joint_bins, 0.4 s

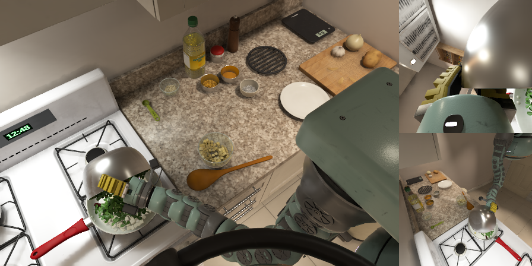R joints -6 0 -18 18 -76 11 -78, 626 293 241, 78 60 20, 42 -24 -88, 2. Torso joints 838. Camera 225 259 935, 46 -30 -84, -58 -81 -2

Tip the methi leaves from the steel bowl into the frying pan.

144 132 129 121 137 134 109 0 128
